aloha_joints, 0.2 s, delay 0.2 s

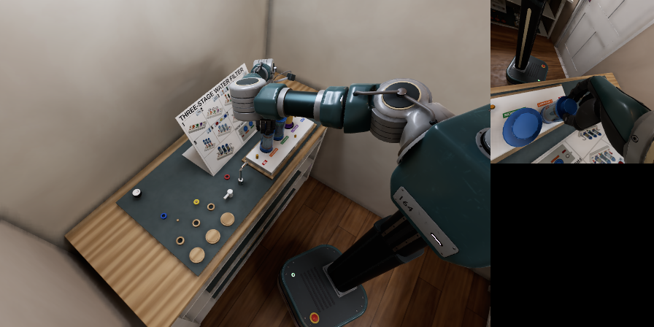R joints 67 45 124 76 -90 -104 160, 119 -564 185, 1 0 -100, 30 96 0, 33, tips 15 24 124, 21 70 126, 4 73 125, -13 67 122, -27 69 109. Torso joints 897. Base. Camera 480 54 954, -22 -52 -82, -92 39 0
[1.174, 0.781, 2.167, 1.326, -1.575, -1.823, 2.792, 0.34, 0.015, 0.024, 0.124, 0.021, 0.070, 0.126, 0.004, 0.073, 0.125, -0.013, 0.067, 0.122, -0.027, 0.069, 0.109, 0.897, 0.000, 0.000, 0.000]

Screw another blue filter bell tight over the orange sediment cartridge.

[1.131, 0.693, 2.104, 1.303, -1.647, -1.804, 2.547, 0.46, 0.015, 0.017, 0.124, 0.021, 0.079, 0.125, 0.004, 0.079, 0.125, -0.013, 0.077, 0.122, -0.028, 0.078, 0.109, 0.897, 0.000, 0.000, 0.000]
